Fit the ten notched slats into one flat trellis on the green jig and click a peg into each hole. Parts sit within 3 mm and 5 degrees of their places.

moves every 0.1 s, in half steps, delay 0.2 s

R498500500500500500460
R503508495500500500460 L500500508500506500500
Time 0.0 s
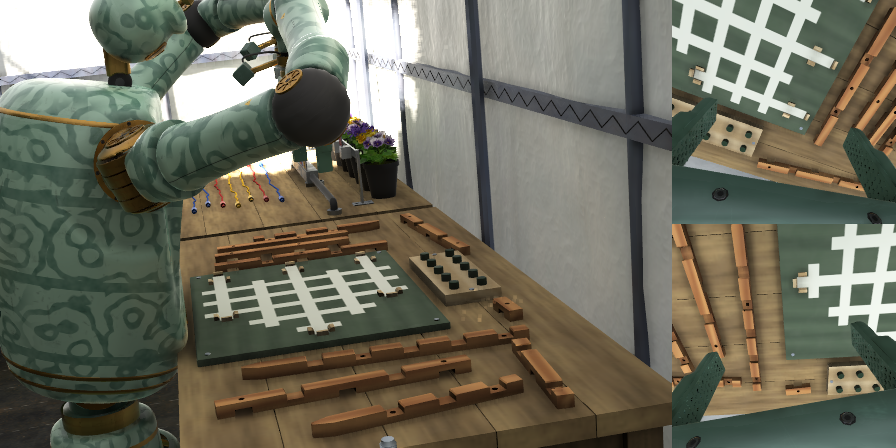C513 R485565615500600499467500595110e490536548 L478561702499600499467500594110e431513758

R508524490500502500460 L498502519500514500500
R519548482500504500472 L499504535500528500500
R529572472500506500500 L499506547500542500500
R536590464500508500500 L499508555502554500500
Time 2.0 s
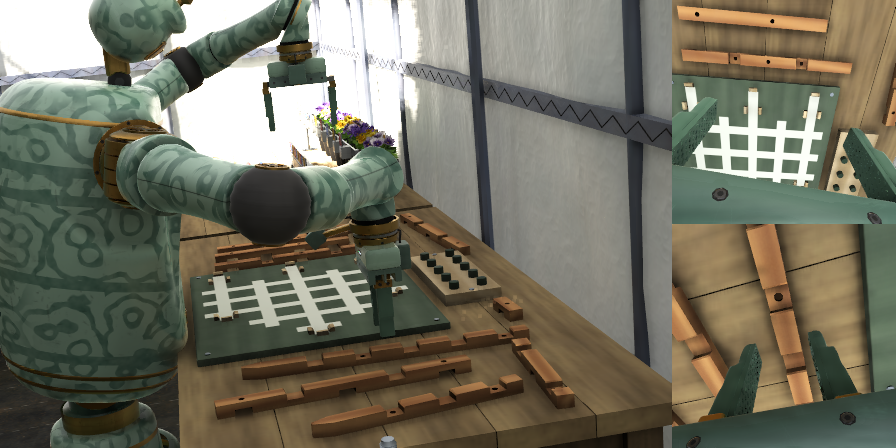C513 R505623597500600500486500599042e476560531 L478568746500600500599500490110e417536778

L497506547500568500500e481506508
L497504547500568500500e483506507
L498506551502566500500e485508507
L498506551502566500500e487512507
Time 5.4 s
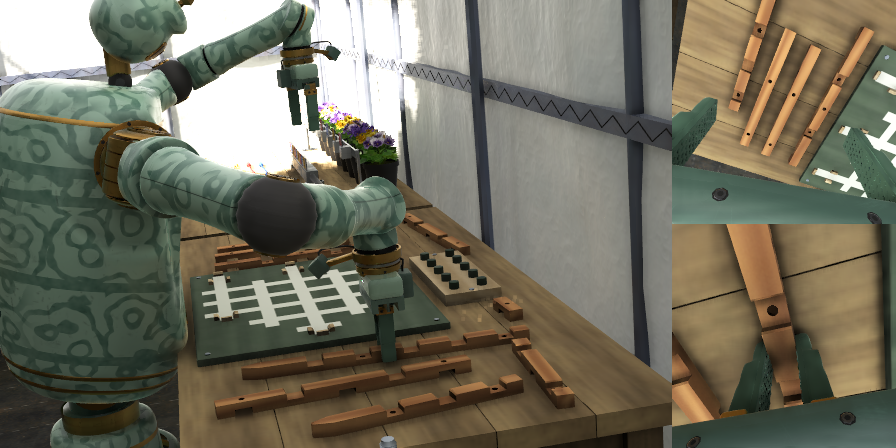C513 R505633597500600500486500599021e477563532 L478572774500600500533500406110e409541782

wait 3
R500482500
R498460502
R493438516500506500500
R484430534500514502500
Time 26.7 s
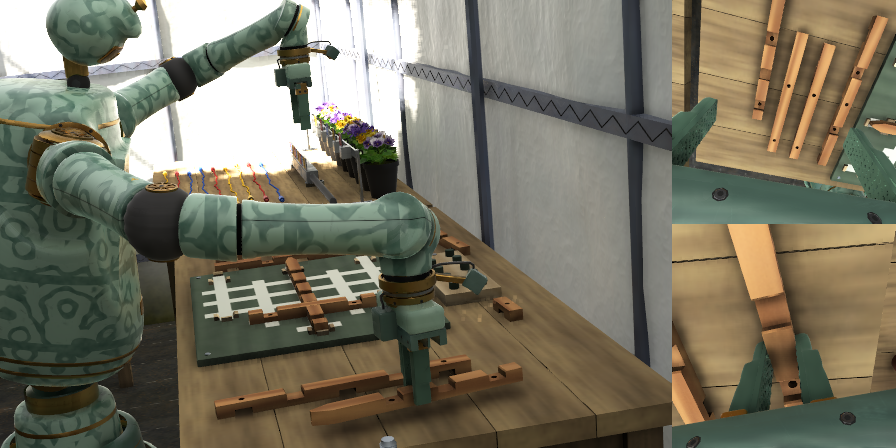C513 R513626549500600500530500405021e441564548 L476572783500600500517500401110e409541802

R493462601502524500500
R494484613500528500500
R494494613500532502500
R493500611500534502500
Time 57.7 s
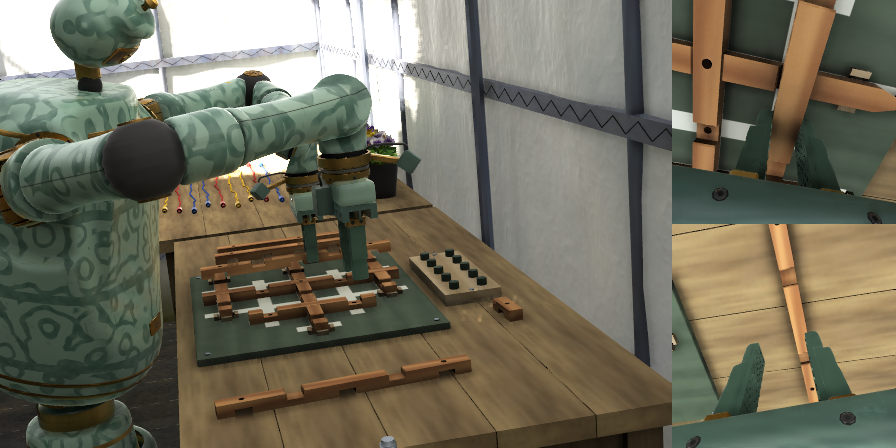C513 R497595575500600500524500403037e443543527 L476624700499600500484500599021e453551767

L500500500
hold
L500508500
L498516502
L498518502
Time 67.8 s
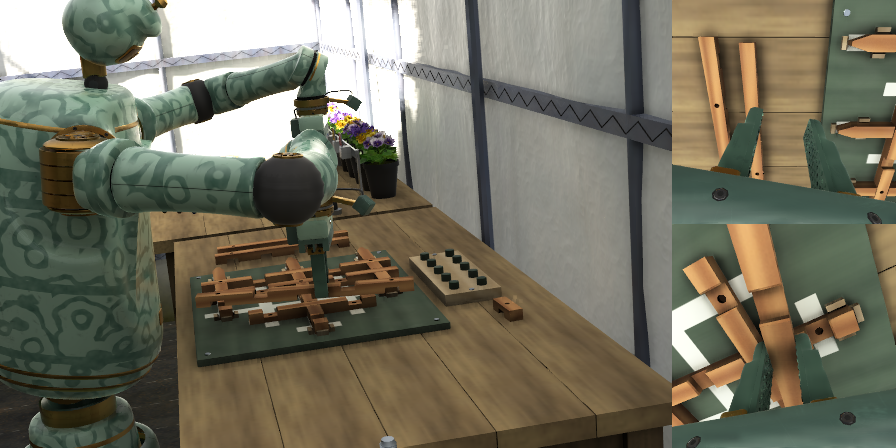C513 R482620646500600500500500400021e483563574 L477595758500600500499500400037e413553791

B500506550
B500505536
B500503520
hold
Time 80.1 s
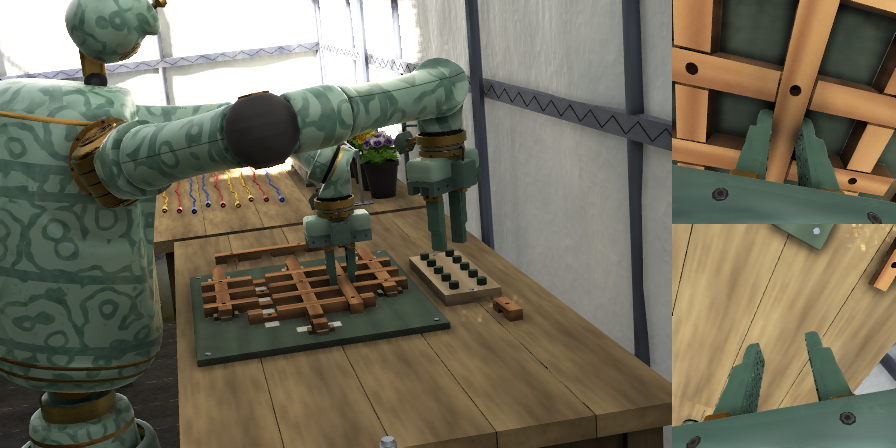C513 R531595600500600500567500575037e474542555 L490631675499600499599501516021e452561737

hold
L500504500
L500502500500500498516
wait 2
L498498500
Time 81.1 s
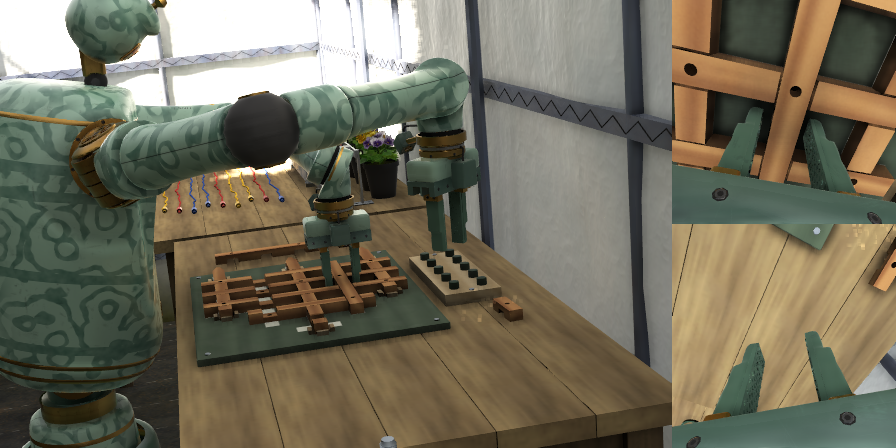C513 R531595600500600500567500575037e474542555 L490631676500600499599500516037e452561738

L498460502
L490440520500510500500
L482434542500522500505
L474446566500532500500
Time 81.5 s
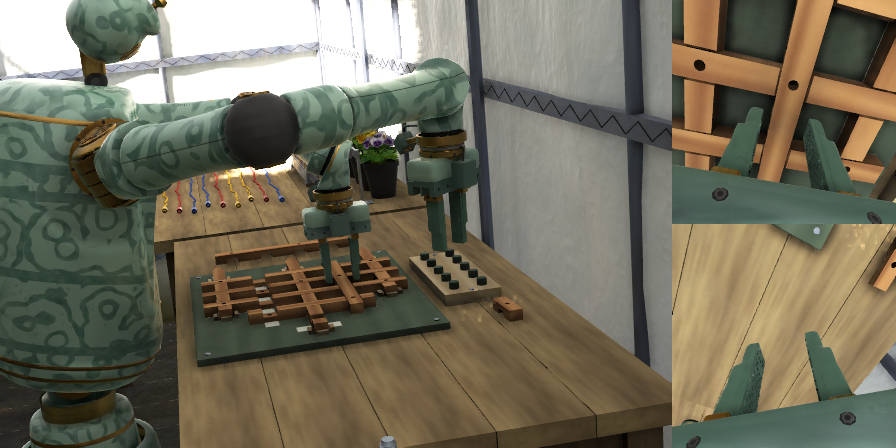C513 R531596600500600500567500575037e474542555 L489624677500600499599500514037e452556740

L468466584502540502500
L465484590502544502500
L465494590500548502500
L464500587500550502500
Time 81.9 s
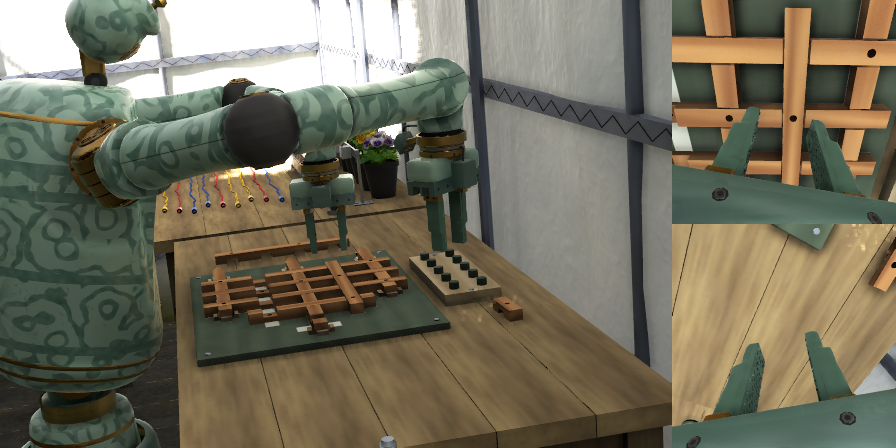C513 R531596600500600501567500575037e474542555 L484616693500600499599500487042e446552756

L466502584502550502500
L468502584502550502500
L468500584502552502500
L467502582502552502500
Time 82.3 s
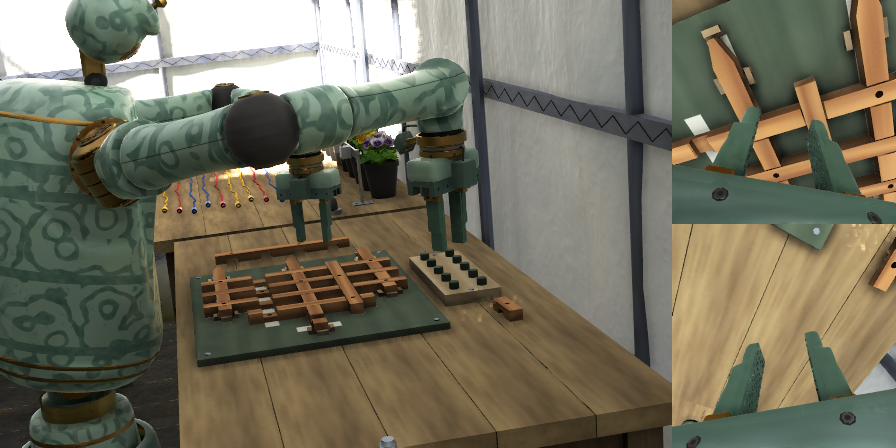C513 R531596600500600501567500575037e474542555 L477616711500600499588500453042e436556771

L469500580502550500500
L467502582500550500500
L468500584500550500500
L466502586502550502500
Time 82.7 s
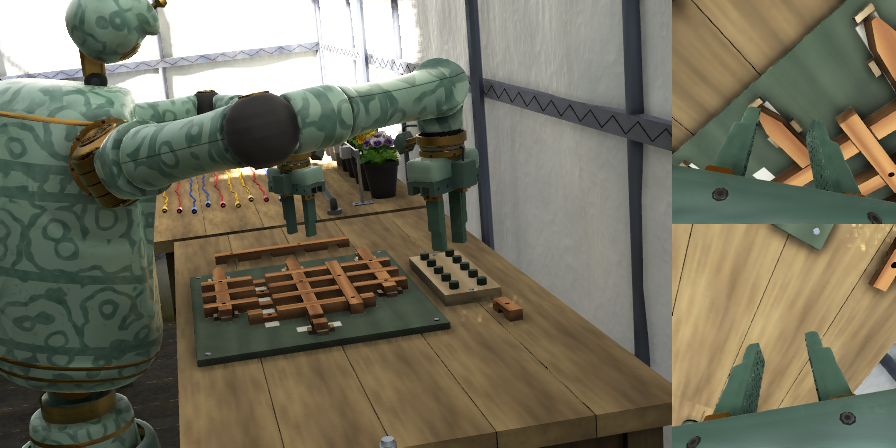C513 R531596600500600501567500575037e474542555 L471616728500600499565499424042e423559784

L466502586502548502500
L466504586500544502500
L466508586500540500500
L469514580502534500500
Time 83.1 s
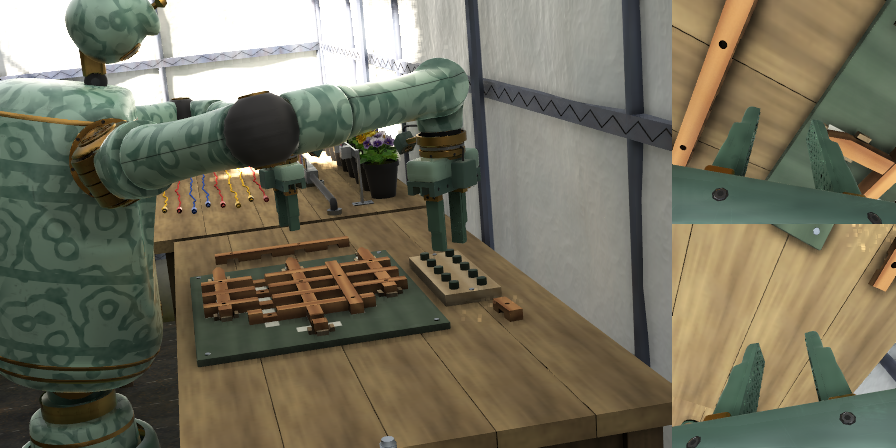C513 R531595600500600501567500575037e474542555 L464617746500600500536500407042e407562792

L474518564502526500500
L484524544500516502500
L490526524
L496516511502502500500
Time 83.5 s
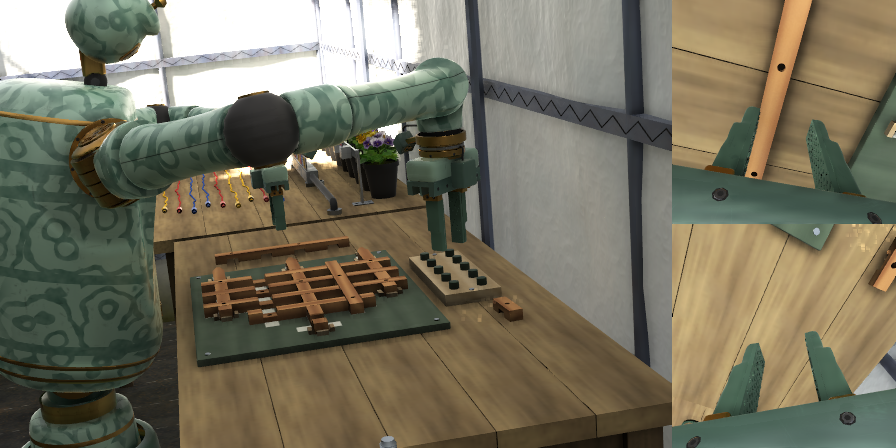C513 R531595600500600500567500575037e474542555 L459621759500600499517499401042e395565796

hold
hold
hold
hold
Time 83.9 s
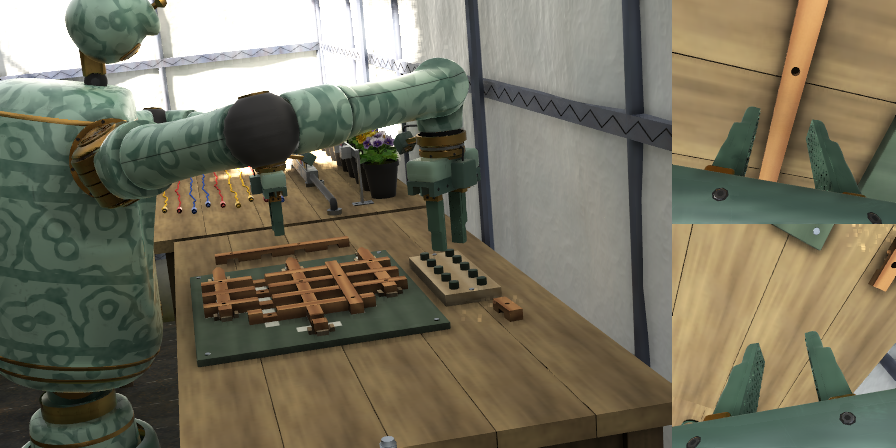C513 R531595600500600500567500575037e474542555 L458623761500600500516500401042e394566796

hold
L502516498498500500500
L504532497496500501500
R500500500 L504542497
L502542500498500500492
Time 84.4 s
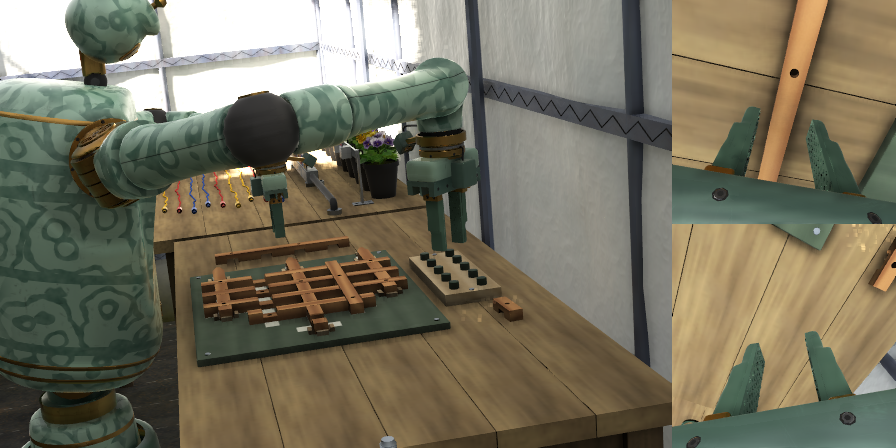C513 R531595600500600500567500575037e474542555 L459626760500600499516499401042e395568796

L500534500
L498524500
L500512500
hold
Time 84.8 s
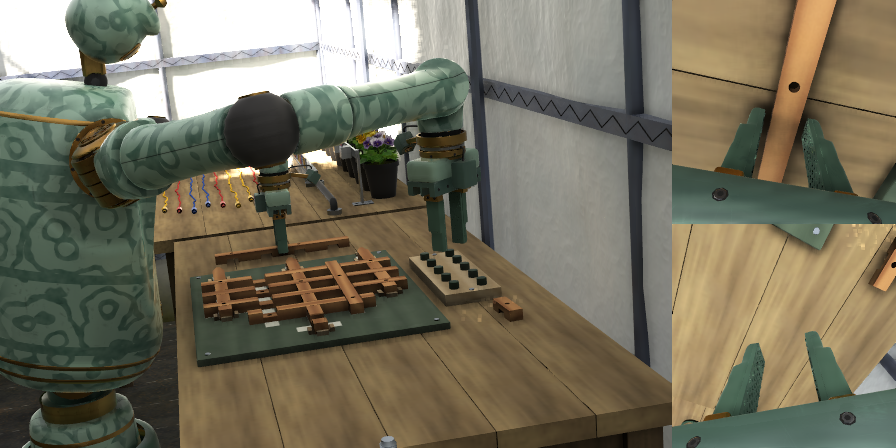C513 R531596600500600500567500575037e474542556 L459633760499600498516498401034e395571795

hold
L498498500500500498466
hold
hold
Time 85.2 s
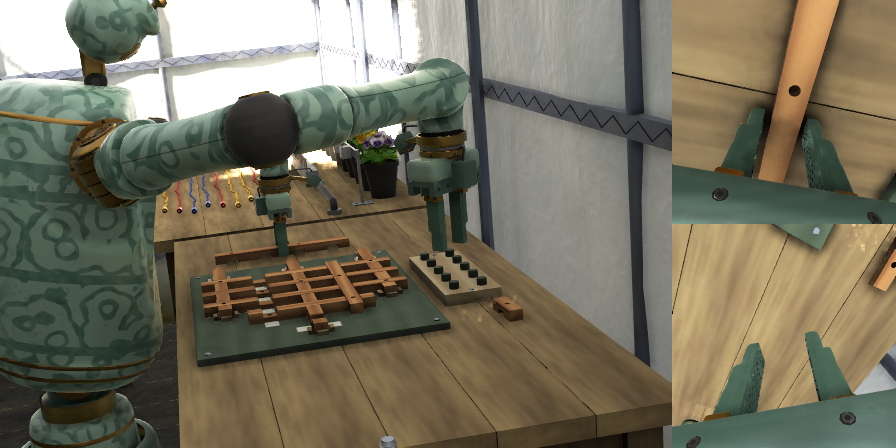C513 R531596600500600500567500575037e474542556 L459634760500600498516498401032e395571795

hold
hold
L500498498
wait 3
L500480500
L500460498500498500500
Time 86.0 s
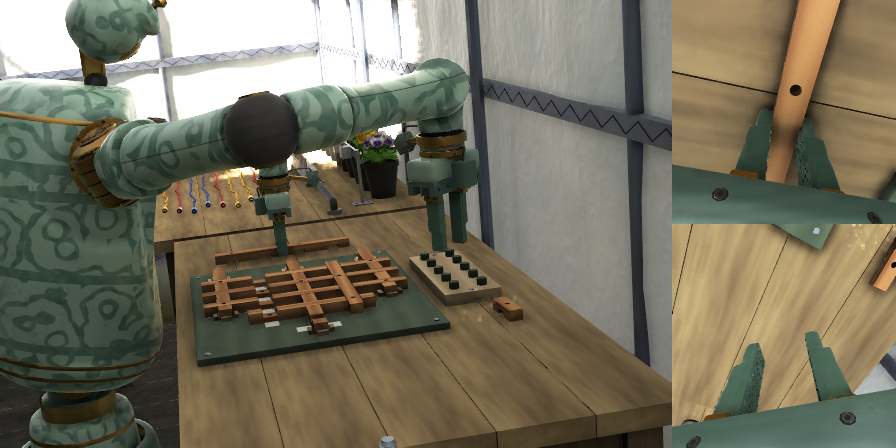C513 R531596600500600500567500575037e474542556 L459634760500600498516498401021e394571795

L501438484500492500500
L501428463500486500500
L506440438500474500500
L509462419500464500500
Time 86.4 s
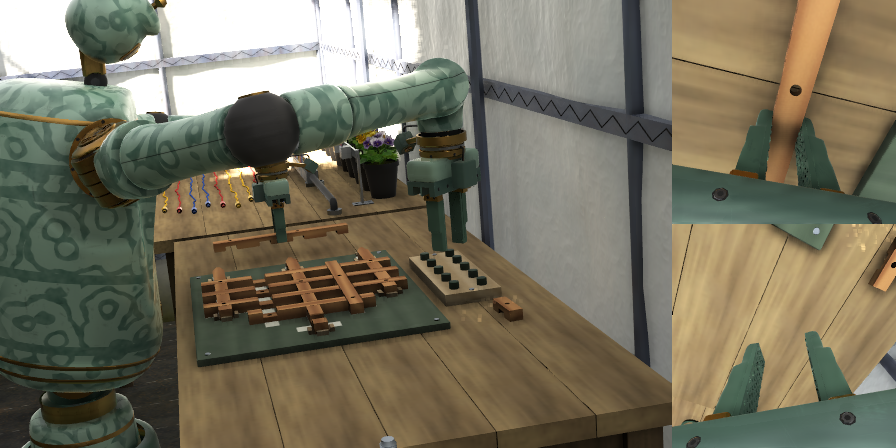C513 R531596600500600500567500575037e474542556 L459623757501600498522498402021e396567796

L509482411500456502500
L509490411500452500500
L507496413500450500500
L508498415500450500500
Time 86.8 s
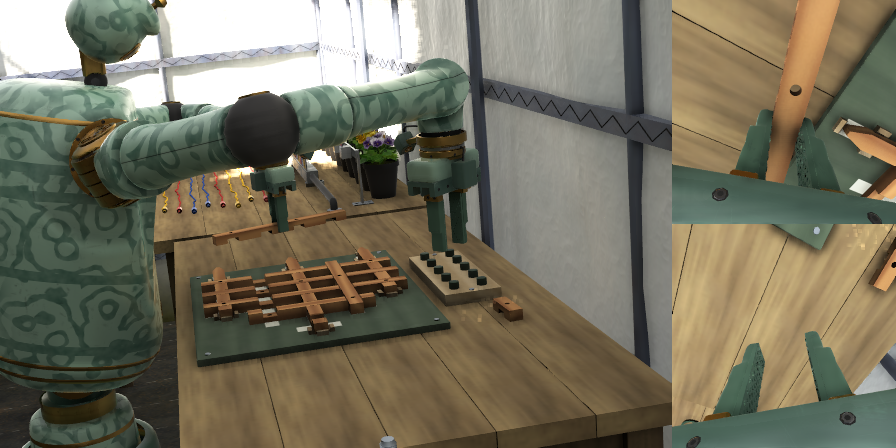C513 R531596600500600500567500575037e474542556 L461617739500600499549499413021e409563792

L508498415500448500500
L508498415500448498500
L508500415500450498500
L508500415498450500500
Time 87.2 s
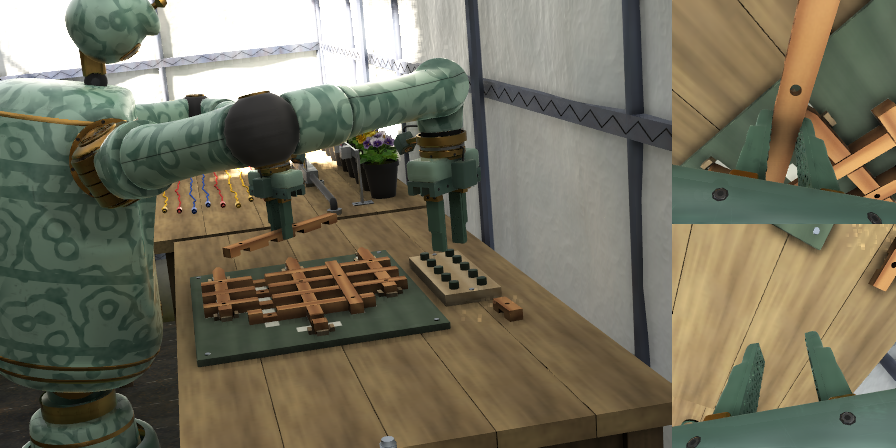C513 R531596600500600500567500575037e474542556 L463617722500600500577500437021e423559783

L509500413498452500500
L509502413500456500500
L507506421500464498500
L505510432498474498500
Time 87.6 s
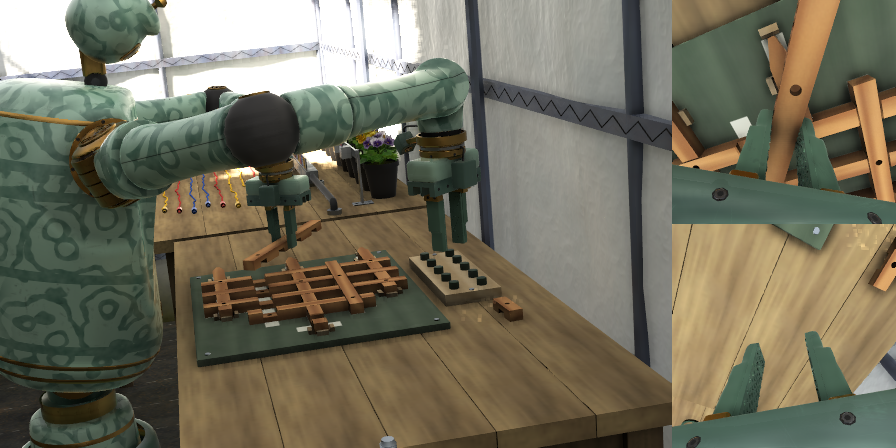C513 R531596600500600500567500575037e474542556 L465618703500600500594500466021e437555770

L505514452498484500500
L502516469500492500500
L501510485
hold
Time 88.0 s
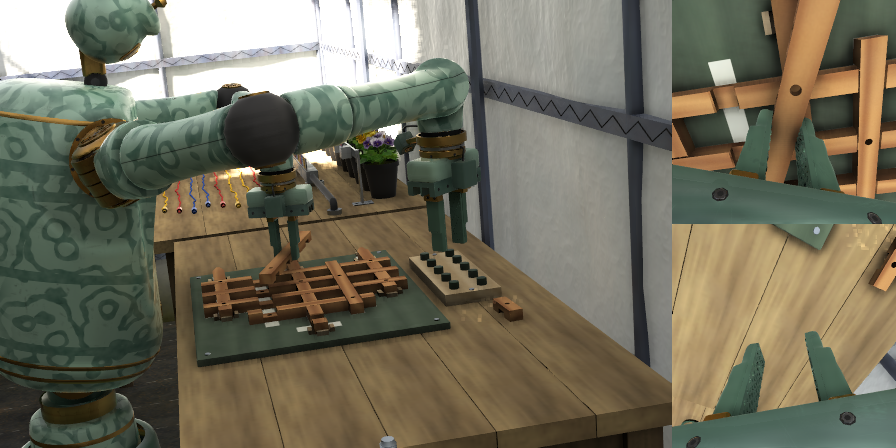C513 R531596600500600500567500575037e474542556 L466621692500600500598500480021e443556761

L498500500
hold
hold
B498496505
B496488512
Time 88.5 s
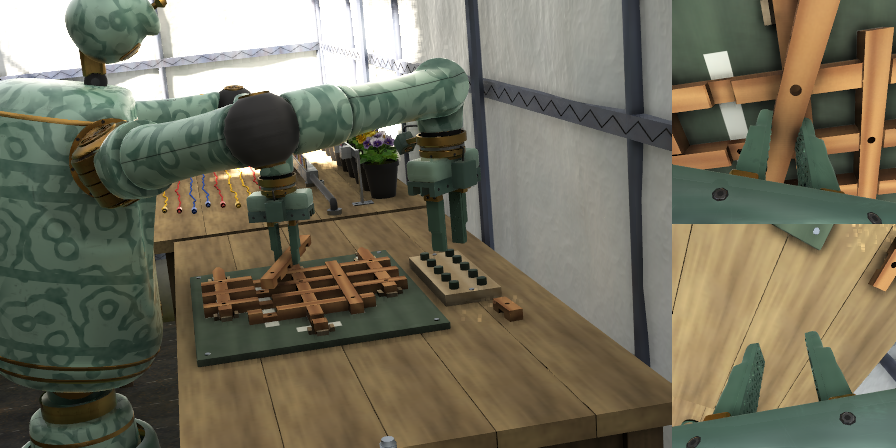C513 R531596600500600500567500575037e474542556 L466621692500600500598500480021e443556761

B493480522
B490472530
L500498498 B488466537
B487460542
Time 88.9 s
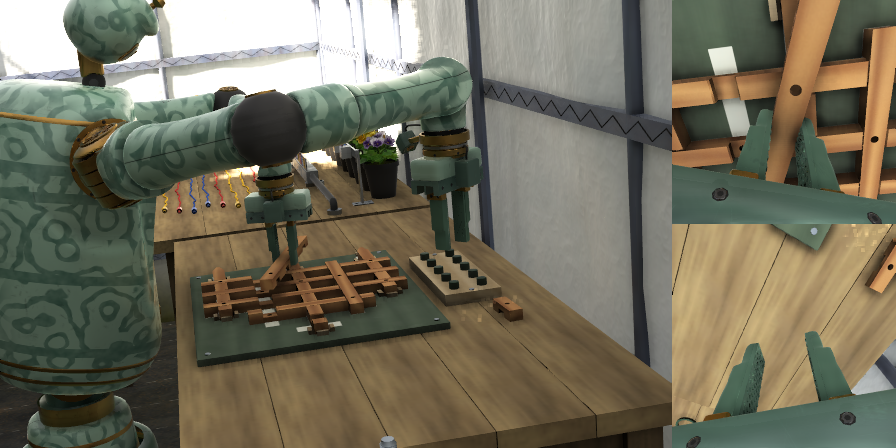C513 R533596601500600500563500577037e479542553 L464621690500600500599500484021e437556757

B486456547
B485454549
B485454549
B485456547
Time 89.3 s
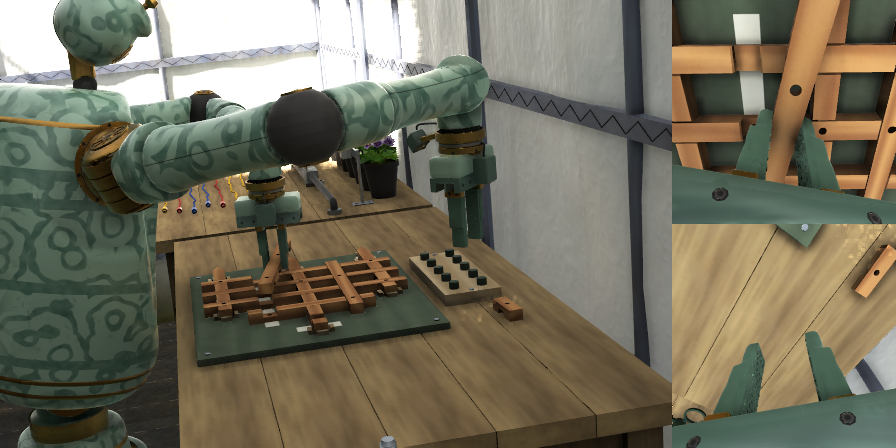C513 R540596603500600500553500585037e493542550 L460621683500600500600500497021e424556746

B486459545
B487464540
B489469533
B492476525
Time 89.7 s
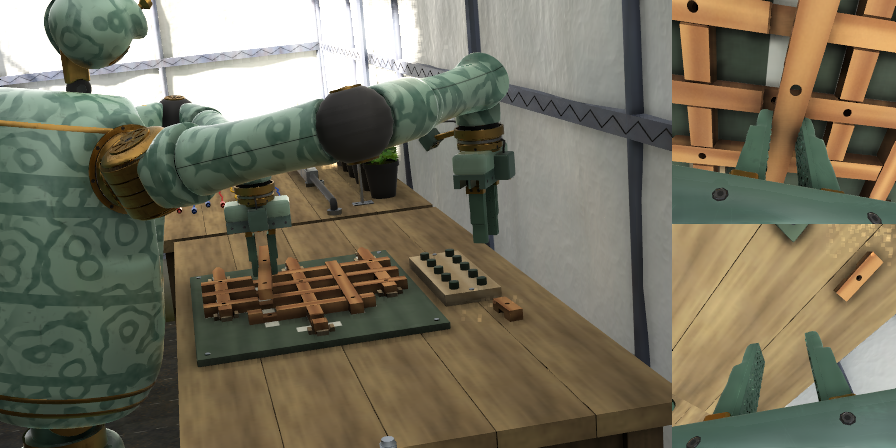C513 R546596607500600500541500591037e506542548 L456621675500600500599500510021e413556733

B495485516
B498493507
hold
hold
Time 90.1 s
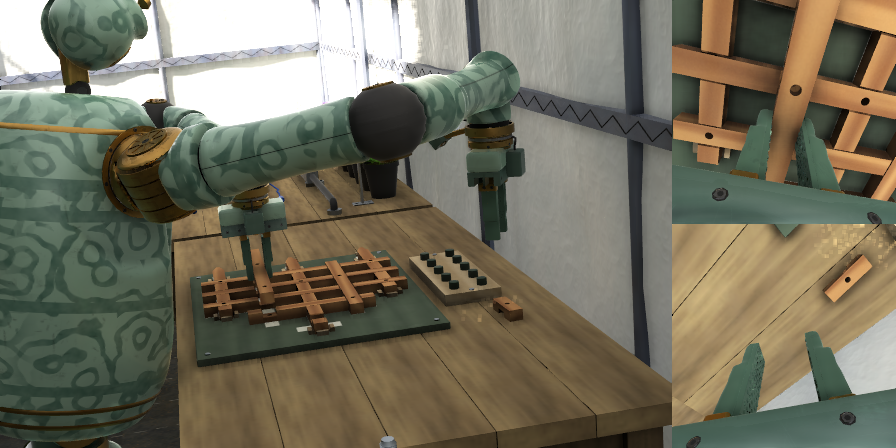C513 R549596609499600500535500594037e512542547 L455621671500600500599500516021e409556728

hold
hold
L502510491498500500500
L505520485496502501500
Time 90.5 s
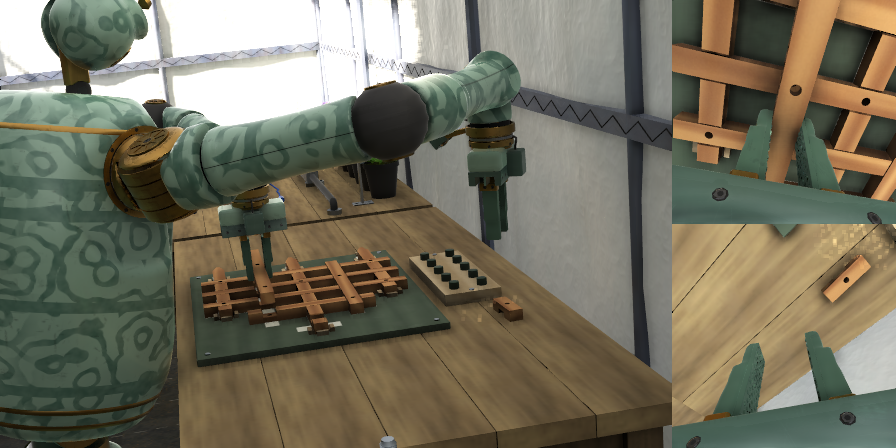C513 R549596609500600500535500594037e512542547 L455621672500600500599500516021e409556728

L504526489
L501524496
L500522498
L500518500
